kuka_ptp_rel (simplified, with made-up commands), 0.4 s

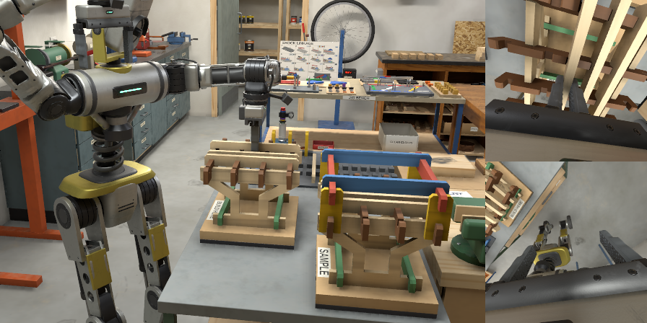R joints 152 44 -103 98 140 -114 60, 300 -200 491, 0 0 -100, 0 -100 0, 110. L joints 95 42 -82 103 96 -100 94, 438 169 231, 0 0 -100, 55 -83 0, 11. Torso joints 475. Base. Camera 1329 -901 661, -62 71 -32, 75 66 1

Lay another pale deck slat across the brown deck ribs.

L: PTP_REL {A1 -1.05, A2 0.17, A3 -0.45, A4 0.31, A5 -0.98, A6 0.96, A7 -0.04}
L: GRIP(0.0)
